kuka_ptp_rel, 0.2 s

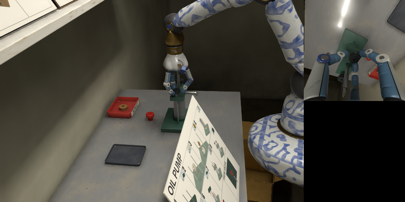R joints -24 21 -27 99 11 62 -14, 508 18 176, 0 0 -100, 99 12 0, 32, tips 0 -25 146, 22 10 146, -19 14 146. Torso joints 507. Base. Camera 116 1060 721, 38 -80 -47, -92 -40 -8

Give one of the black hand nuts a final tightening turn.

GRIP(35.6)
SET_index({index_x -1.0, index_y 0.8, index_z 0.0})
SET_middle({middle_x 0.0, middle_y -0.9, middle_z 0.0})
